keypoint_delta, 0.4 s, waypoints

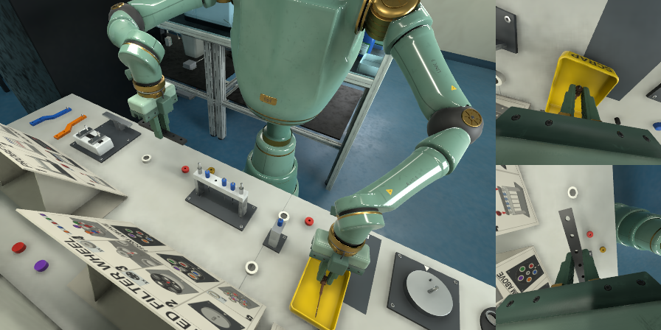R -208 449 537, 1 100 0, 49 -1 87, 17. L 213 604 219, -8 98 -21, 94 0 -35, 12. Base. Camera 642, 4 73 69, 100 -5 0

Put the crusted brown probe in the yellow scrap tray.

R500500500508499515491500486 L502520505513500495487500505 B500500500
